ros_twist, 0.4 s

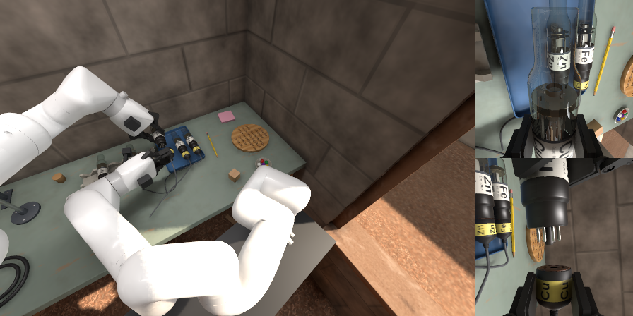R 436 -114 136, 15 -98 -12, -12 -14 98, 31. L 547 -134 152, -20 -42 -88, -16 -88 45, 37. Camera -44 -48 650, 48 -40 -78, -64 -77 0

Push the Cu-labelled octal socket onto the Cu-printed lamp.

right_twist: {linear: {x: 0.017, y: 0.008, z: 0.006}, angular: {x: -0.06, y: 0.13, z: 0.17}}
right_gripper: {position: 0.000}
left_twist: {linear: {x: -0.003, y: -0.011, z: 0.003}, angular: {x: -0.03, y: 0.00, z: 0.00}}
left_gripper: {position: 0.027}
